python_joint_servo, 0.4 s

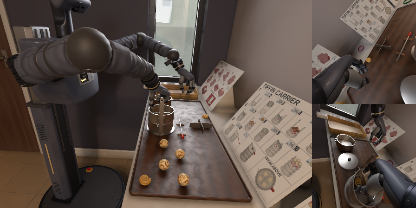R joints 107 26 -113 113 79 -35 45, 453 48 123, -11 11 -99, 61 80 2, 27, tips 15 17 125, 15 76 125, 6 43 74, -10 40 66, -22 39 59. L joints 115 56 -123 102 85 -41 27, 589 256 137, 0 0 -100, -93 38 0, 15, tips 15 -32 125, 24 -62 126, 6 -62 125, -10 -40 66, -21 -39 60. Torso joints 629. Base. Camera 574 -708 454, -15 91 -39, 98 18 3
right.servo_j([1.871, 0.453, -1.966, 1.969, 1.380, -0.607, 0.790])
right.gripper.move(0.027)
right.move_thumb(0.015, 0.017, 0.125)
right.move_index(0.015, 0.076, 0.125)
right.move_middle(0.006, 0.043, 0.074)
right.move_ring(-0.010, 0.040, 0.066)
right.move_little(-0.022, 0.039, 0.059)
left.servo_j([2.016, 0.978, -2.155, 1.775, 1.485, -0.717, 0.474])
left.gripper.move(0.015)
left.move_thumb(0.015, -0.032, 0.125)
left.move_index(0.024, -0.062, 0.126)
left.move_middle(0.006, -0.062, 0.125)
left.move_ring(-0.010, -0.040, 0.066)
left.move_little(-0.021, -0.039, 0.060)
torso.move(0.629)
base.move(0.000, 0.000, 0.000)

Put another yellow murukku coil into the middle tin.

right.servo_j([2.033, 0.527, -1.918, 2.069, 1.486, -0.719, 0.880])
right.gripper.move(0.029)
right.move_index(0.015, 0.077, 0.125)
right.move_little(-0.021, 0.039, 0.060)
left.servo_j([2.017, 0.977, -2.155, 1.775, 1.486, -0.720, 0.475])
left.move_thumb(0.016, -0.032, 0.125)
left.move_little(-0.021, -0.039, 0.059)
base.move(0.000, 0.000, -0.001)
